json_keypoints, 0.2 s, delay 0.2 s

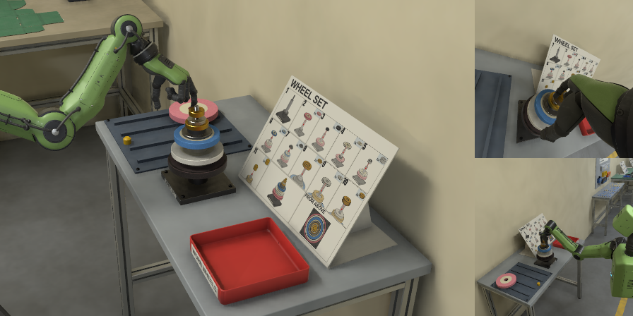R 594 -443 207, 1 0 -100, 60 -80 1, 49, tips 15 3 124, 19 92 125, 7 43 74, -10 41 66. Base. Camera -341 -1611 930, 61 61 -50, 72 -70 2
{"arm": {"points": [592.9, -442.4, 327.4, 573.0, -414.9, 207.2, 614.3, -470.6, 207.6], "thumb": [15.2, 3.0, 124.3], "index": [18.8, 91.6, 125.1], "middle": [6.6, 43.1, 73.8], "ring": [-10.3, 40.6, 65.7]}, "base": [0.0, 0.0, 0.000]}

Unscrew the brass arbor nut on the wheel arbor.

{"arm": {"points": [579.5, -474.1, 327.0, 562.0, -444.5, 207.1, 596.4, -503.1, 206.8], "thumb": [15.0, 3.1, 124.8], "index": [13.6, 90.2, 124.9], "middle": [6.6, 43.3, 73.4], "ring": [-10.3, 40.6, 65.8]}, "base": [-0.4, 0.0, -0.003]}
